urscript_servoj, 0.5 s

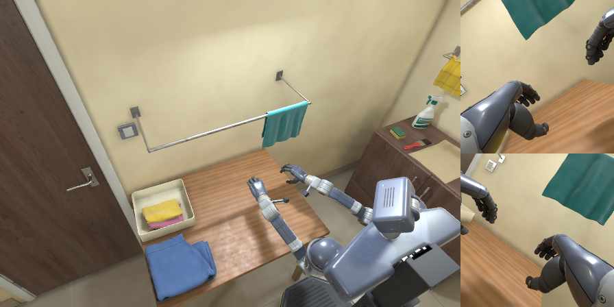R joints 23 33 -57 99 -2 -44 36, 606 -8 952, 59 28 -76, 74 18 65, 51, tips 15 14 125, 21 80 126, 4 80 126, -12 81 122, -27 83 109. L joints -34 24 45 105 16 -52 -27, 610 175 950, 62 -14 -77, -77 6 -63, 52, tips 15 -13 124, 21 -80 126, 4 -80 125, -13 -81 122, -28 -83 109. Torso joints 528. Base. Camera -152 697 2159, 63 -30 -72, -43 -90 0
servoj([0.4090, 0.5770, -0.9894, 1.7312, -0.0433, -0.7613, 0.6300]) # right
rq_move(119) # right
set_thumb([0.015, 0.014, 0.125]) # right
set_index([0.021, 0.080, 0.126]) # right
set_middle([0.004, 0.080, 0.126]) # right
set_ring([-0.012, 0.081, 0.122]) # right
set_little([-0.027, 0.083, 0.109]) # right
servoj([-0.5928, 0.4130, 0.7906, 1.8374, 0.2761, -0.9019, -0.4667]) # left
rq_move(117) # left
set_thumb([0.015, -0.013, 0.124]) # left
set_index([0.021, -0.080, 0.126]) # left
set_middle([0.004, -0.080, 0.125]) # left
set_ring([-0.013, -0.081, 0.122]) # left
set_little([-0.028, -0.083, 0.109]) # left
set_torso([0.528])
set_base([0.000, 0.000, 0.0000])

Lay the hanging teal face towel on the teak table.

servoj([0.6386, 0.4244, -1.0244, 1.7582, -0.0650, -0.3143, 0.5058]) # right
servoj([-0.8393, 0.2741, 0.8247, 1.8458, 0.1422, -0.3932, -0.2534]) # left
set_base([0.000, 0.000, -0.0001])
